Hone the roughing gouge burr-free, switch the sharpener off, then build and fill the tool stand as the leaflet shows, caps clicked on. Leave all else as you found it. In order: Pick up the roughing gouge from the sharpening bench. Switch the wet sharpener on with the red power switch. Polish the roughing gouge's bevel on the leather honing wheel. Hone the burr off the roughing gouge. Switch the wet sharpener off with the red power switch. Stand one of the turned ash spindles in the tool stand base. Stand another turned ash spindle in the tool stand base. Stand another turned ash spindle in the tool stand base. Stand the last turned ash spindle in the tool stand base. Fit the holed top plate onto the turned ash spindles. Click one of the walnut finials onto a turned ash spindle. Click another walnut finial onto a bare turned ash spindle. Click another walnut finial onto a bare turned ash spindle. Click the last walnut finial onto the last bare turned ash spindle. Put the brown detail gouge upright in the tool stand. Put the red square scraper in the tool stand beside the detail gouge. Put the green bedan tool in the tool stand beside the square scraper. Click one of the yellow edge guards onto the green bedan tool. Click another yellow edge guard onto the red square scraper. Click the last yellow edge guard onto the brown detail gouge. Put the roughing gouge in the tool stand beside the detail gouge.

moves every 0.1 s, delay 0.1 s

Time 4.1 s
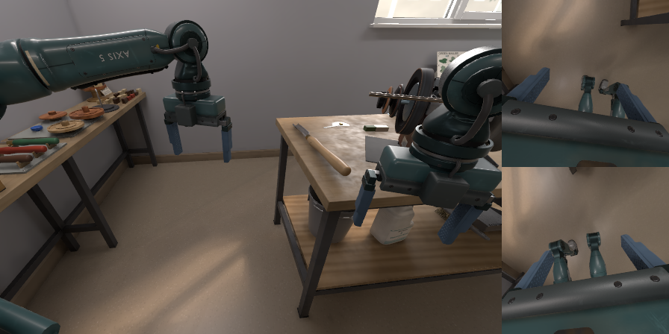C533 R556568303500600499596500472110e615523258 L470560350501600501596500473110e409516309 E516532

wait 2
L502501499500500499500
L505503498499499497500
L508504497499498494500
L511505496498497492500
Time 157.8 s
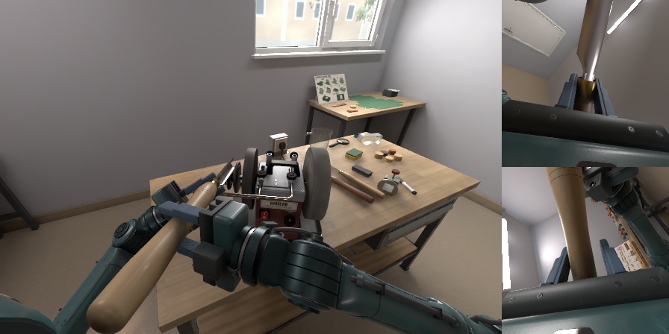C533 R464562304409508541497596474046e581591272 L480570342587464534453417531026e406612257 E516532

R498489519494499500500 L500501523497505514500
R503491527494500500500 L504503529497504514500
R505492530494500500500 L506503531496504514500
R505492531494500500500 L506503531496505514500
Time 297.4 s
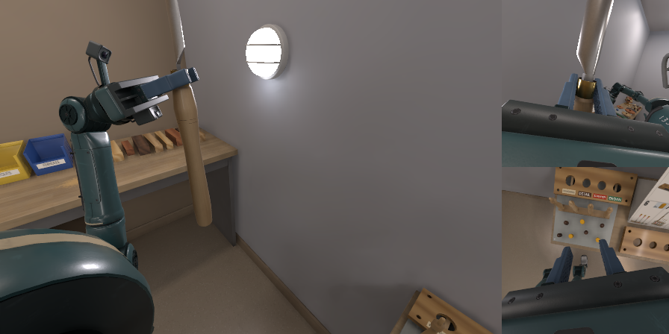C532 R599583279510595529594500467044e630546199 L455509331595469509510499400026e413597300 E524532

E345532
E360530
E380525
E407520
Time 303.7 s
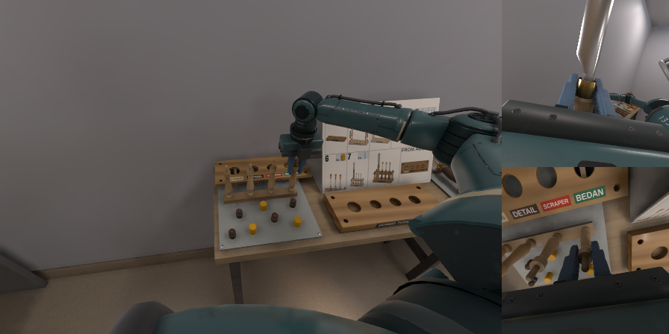C543 R533615366500600500599500514020e591552319 L390505262555469578582499442026e386592210 E475542

R500487500
R501475499
R508473495
R516479490
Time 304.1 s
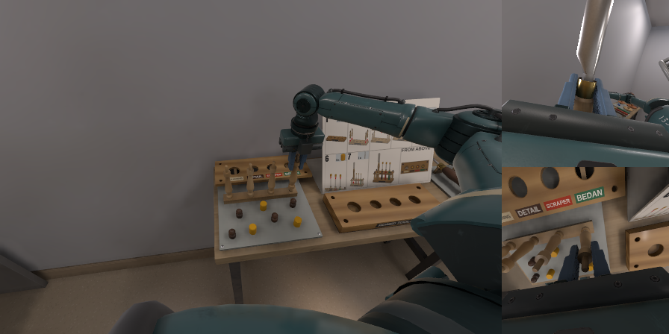C543 R534608366500600500599500514020e593550318 L390505262555469578582499442026e386592210 E475542

R528487484
R538493478
R542497478
R544498482
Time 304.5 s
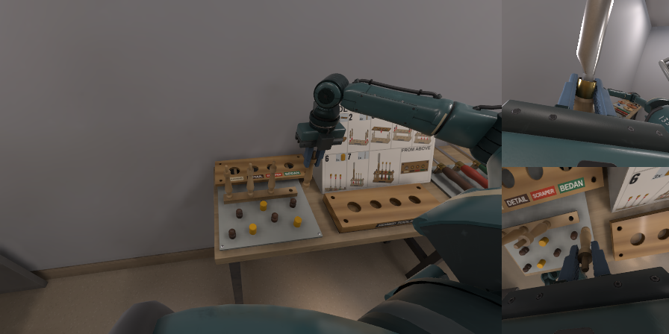C543 R547602358500600500599500514020e606546307 L390505262555469578582499442026e386592210 E475542

R546498491
R547499499
R549500504
R549501507
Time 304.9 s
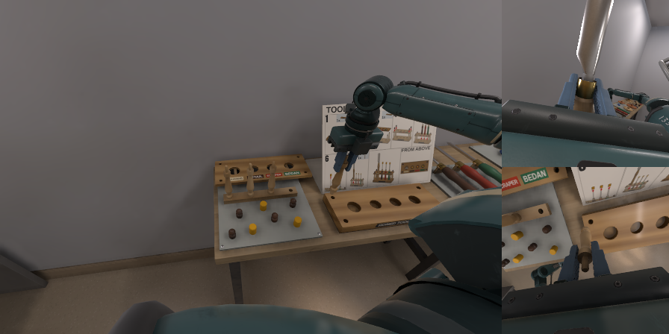C543 R568602355500600500599500514020e615542295 L390505262555469578582499442026e386592210 E475542

R549501509
R549500509
R549500508
R549500508
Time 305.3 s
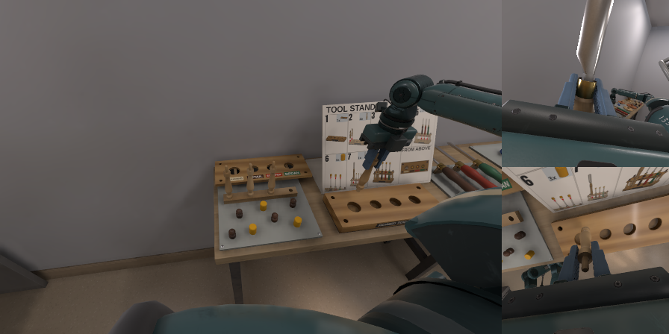C543 R589602359500600499599500515020e618540289 L390505262555469578582499442026e386592210 E475542

R549500509
R549501509
R549501508
R548501508501500499500
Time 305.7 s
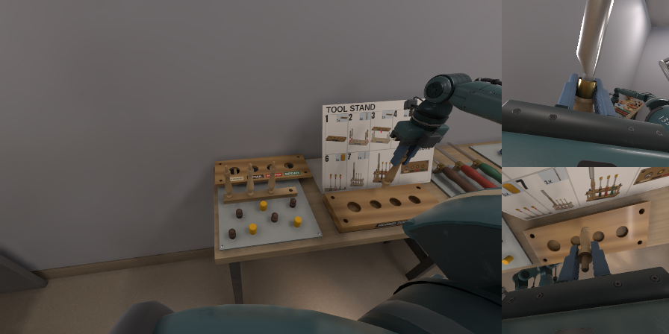C543 R611602362500600499599501514020e619540289 L390505262555469578582499442026e386592210 E475542

R546502508
R542505507
R536509506
R528511505
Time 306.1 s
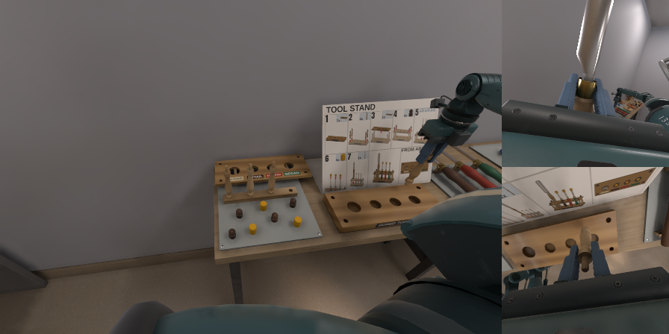C543 R631604366500600500599500514020e616542293 L390505262555469578582499442026e386592210 E475542

R516508503
hold
hold
hold
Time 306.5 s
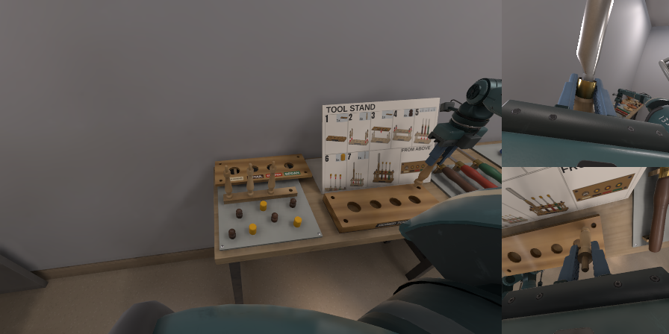C543 R637606367500600500599500515020e615543295 L390505262555469578582499442026e386592210 E475542

hold
hold
R500501500
hold
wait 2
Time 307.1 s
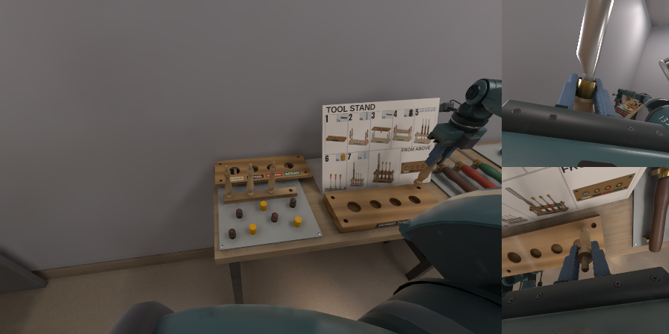C543 R637606367500600500599500515020e615543295 L390505262555469578582499442026e386592210 E475542

R507501501
R514502502
R513504502
R509505502
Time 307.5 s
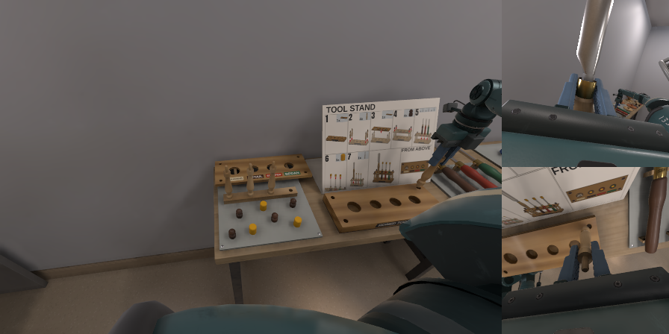C543 R641607367500600500599500514020e613545298 L390505262555469578582499442026e386592210 E475542

hold
hold
R501500499
hold
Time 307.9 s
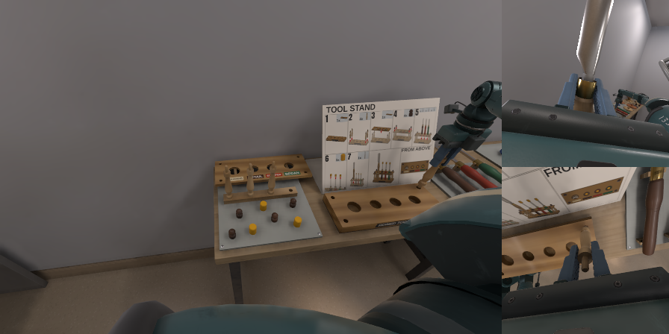C543 R642608368500600500599500514020e613545299 L390505262555469578582499442026e386592210 E475542

R500500500
hold
hold
R500500501
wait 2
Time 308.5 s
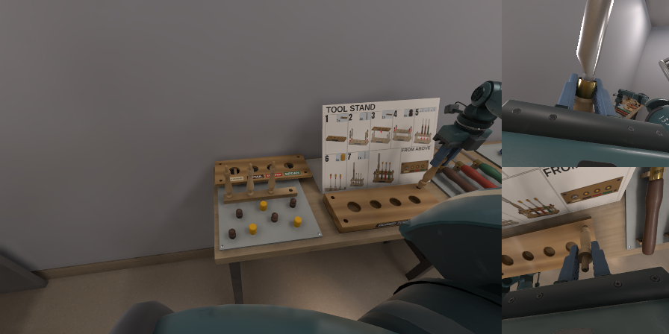C543 R642608368500600500599500515020e612545299 L390505262555469578582499442026e386592210 E475542

hold
R500501500
R500503500
R500505500
R501506500
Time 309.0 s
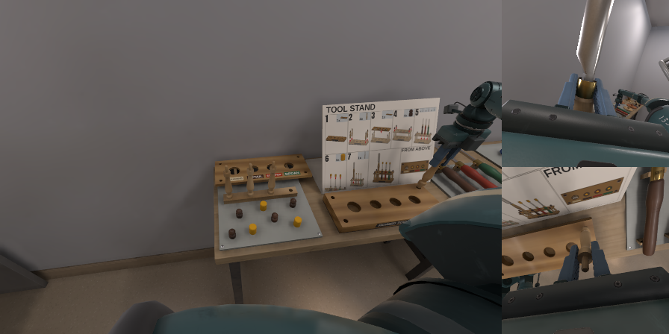C543 R642609368500600500599500515020e612545300 L390505262555469578582499442026e386592210 E475542

R501506500
R500506500
R500505500
R500505500
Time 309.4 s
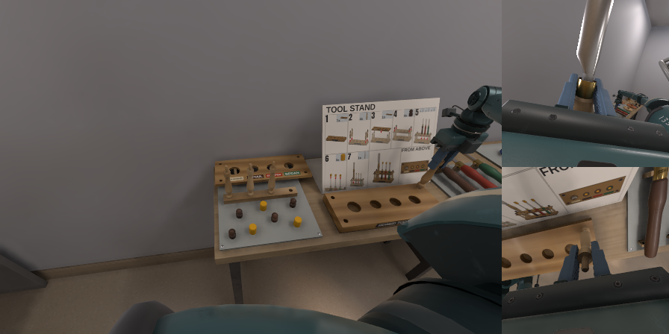C543 R642612368500600500599500515020e612546300 L390505262555469578582499442026e386592210 E475542

R500506500
R500505500
R500500500
hold
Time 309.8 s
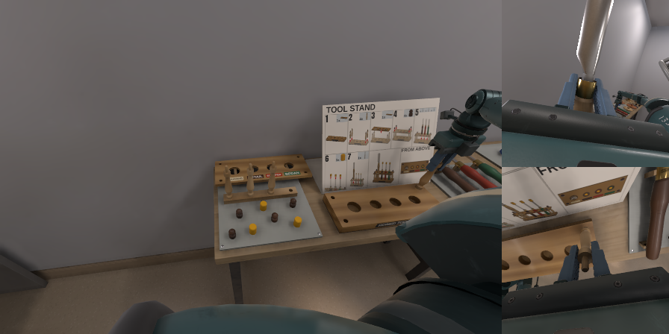C542 R643613368500600500599500514020e612547300 L390505262555469578582499442026e386592210 E475542

hold
hold
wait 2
R501500499500500500524
hold
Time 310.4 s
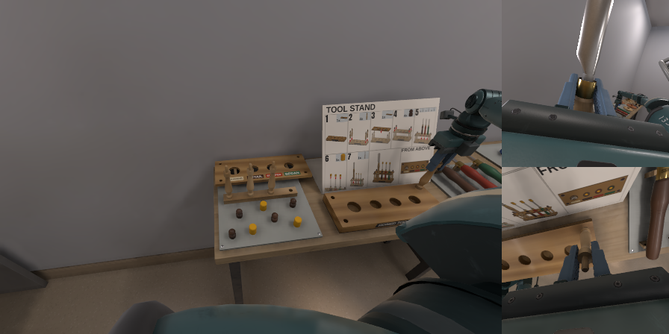C543 R642613368500600500599500515021e612547300 L390505262555469578582499442026e386592210 E475542

hold
hold
hold
hold
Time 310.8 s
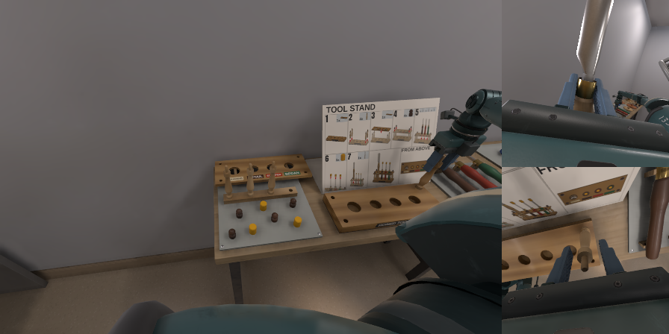C543 R643613368500600500599500515044e612547300 L390505262555469578582499442026e386592210 E475542

R500500500
R500487500
R500466500
R495458499
R487464498
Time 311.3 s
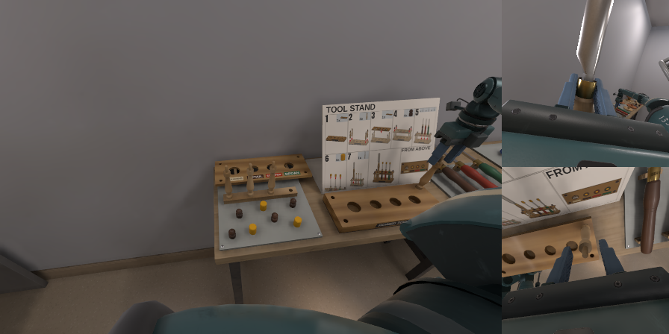C543 R642601368500600500599500514044e613544298 L390505262555469578582499442026e386592210 E475542

R474478499
R460491499
R452500499
R450502498
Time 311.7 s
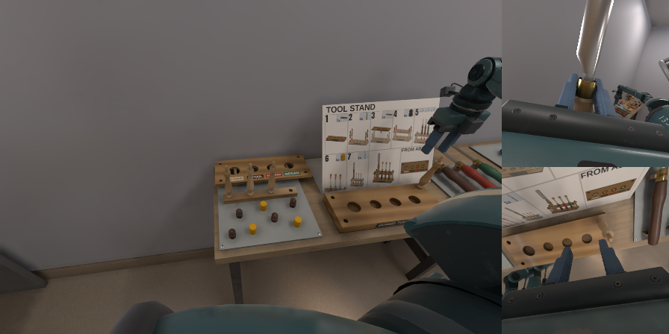C543 R625595367501600500599499515044e617541292 L390505262555469578582499442026e386592210 E475542

R450502498
R450502498
R450502498
R450502499
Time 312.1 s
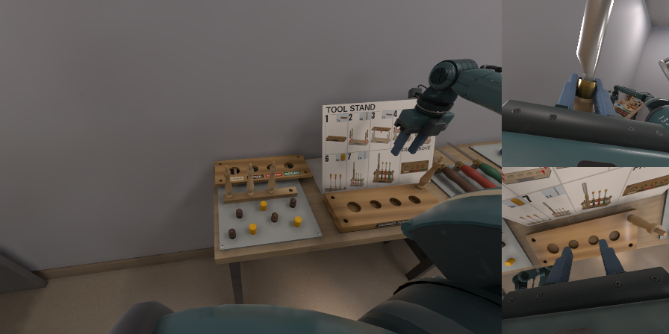C543 R603596366501600500599499514044e617541292 L390505262555469578582499442026e386592210 E475542

R451501499
R450501498
R450501498
R451502499
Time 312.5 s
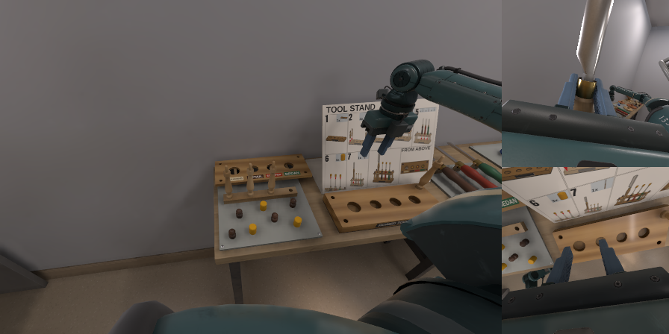C543 R581597366501600500599499514044e613543298 L390505262555469578582499442026e386592210 E475542

R450502499
R450501498e485505520
R451501498e482503522
R451501498
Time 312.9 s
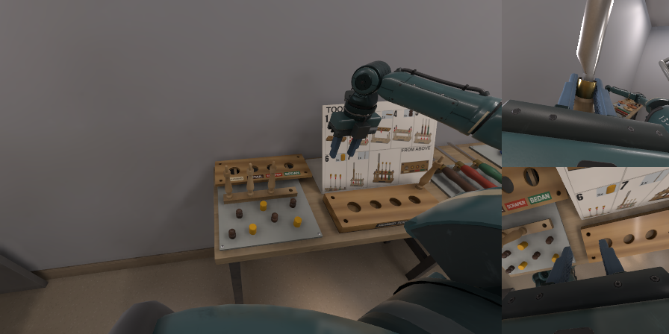C543 R559597365501600501599499514044e606546307 L390505262555469578582499442026e386592210 E475542

R450502498
R451501499
R450501498
R451501498499500501500
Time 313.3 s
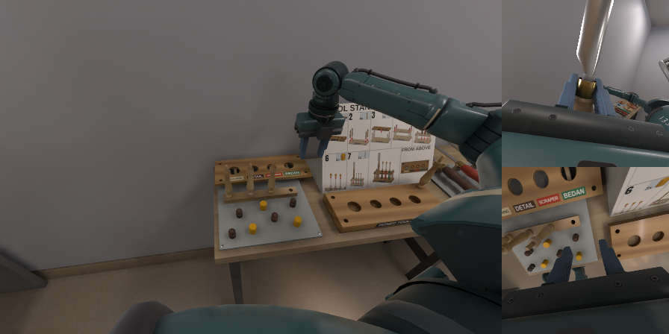C543 R537598364501600500599499514044e595549317 L390505262555469578582499443026e386592210 E475542

R450501499
R451501498
R464501498
R485501499
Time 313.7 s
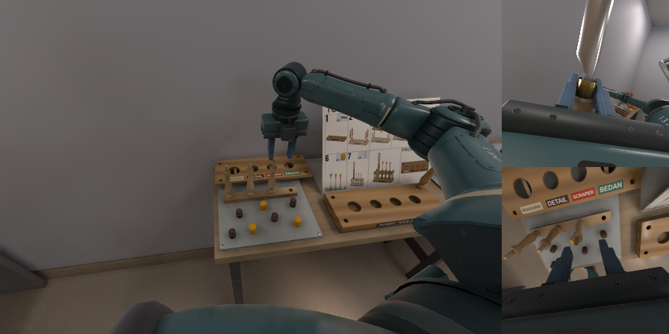C543 R517598363500600500599500514044e581552325 L390505262554469578582499443026e386592210 E475542

hold
hold
R500503500
R500518501
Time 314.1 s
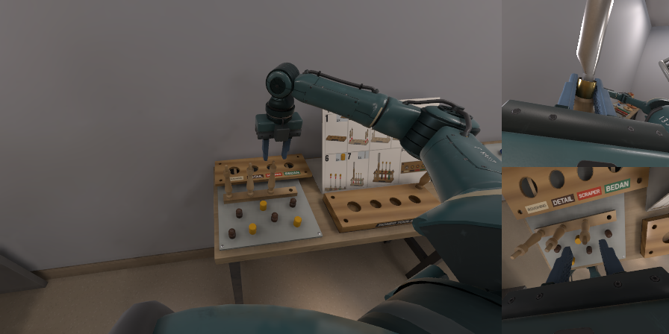C543 R516599363500600500599500514044e580552326 L390505262555469578582499442026e386592210 E475542

R501534502
R501534501
R501526500
R501514500e501501499
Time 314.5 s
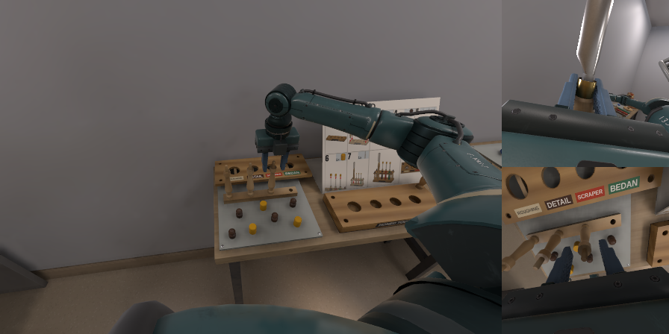C543 R516612364500600500599500514044e580557325 L390505262555469578582499442026e386592210 E475542

hold
hold
R500500500500500500460
R500500500500500500460
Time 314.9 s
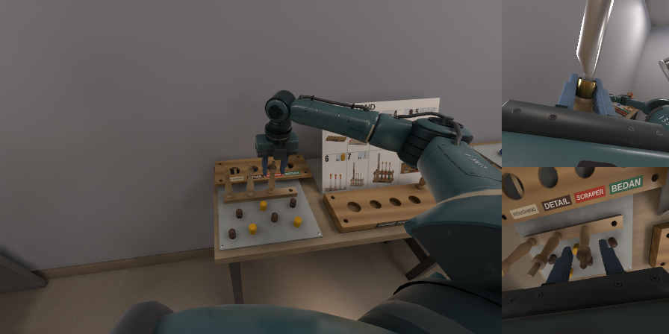C543 R516614364500600500599500514038e580557325 L390505262555469578582499442026e386592210 E475542

R500500500500500500462
hold
hold
hold
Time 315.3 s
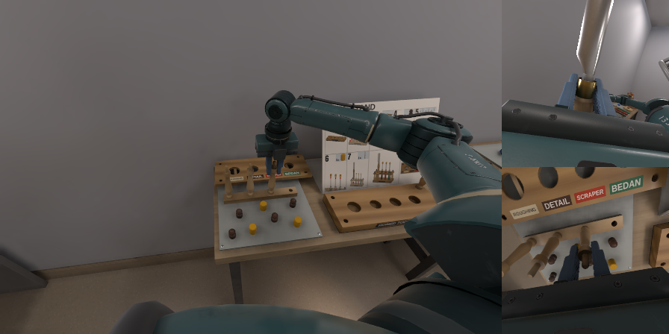C543 R516614364500600500599500514020e580557325 L390505262555469578582499442026e386592210 E475542

R500498500
R500486500
R502474499
R510473497
R520480494
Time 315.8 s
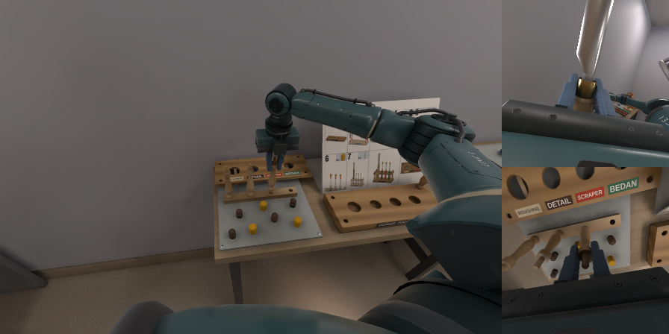C543 R517606363500600500599500514020e582554324 L390505262555469578582499442026e386592210 E475542

R534489490
R545495487
R550498486
R550499485
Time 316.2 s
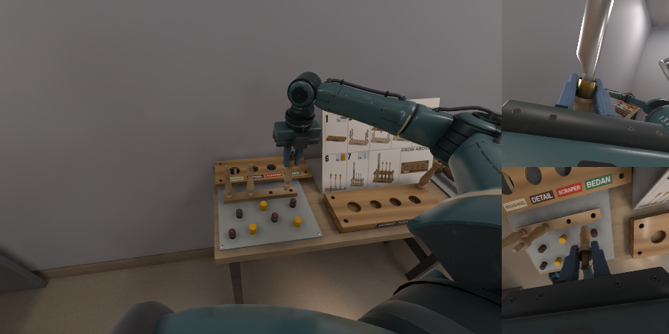C543 R533602359500600500599500514020e598551315 L390505262555469578582499442026e386592210 E475542

R549499486
R551499487
R550499489
R550500491
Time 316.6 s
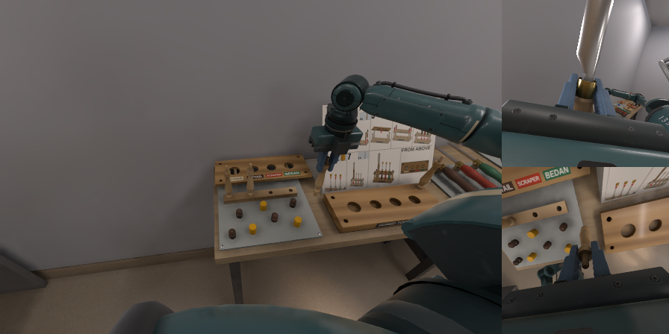C543 R556601353500600500599500514020e612545300 L390505262555469578582499442026e386592210 E475542

R551501493
R551501494
R552500494501501499500
R552500494
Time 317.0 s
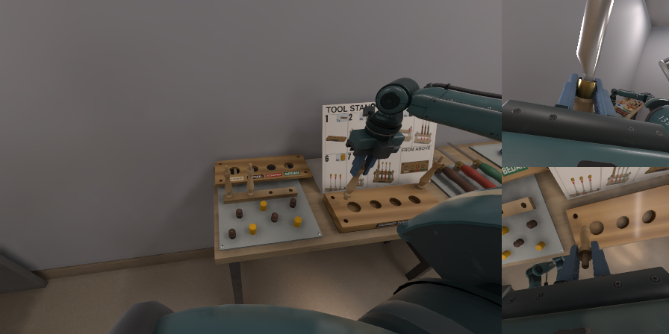C543 R578601350500600500599500514020e620538285 L390505262555469578582499442026e386592210 E475542

R552501493e509491474
R552501494
R551500494
R552500493
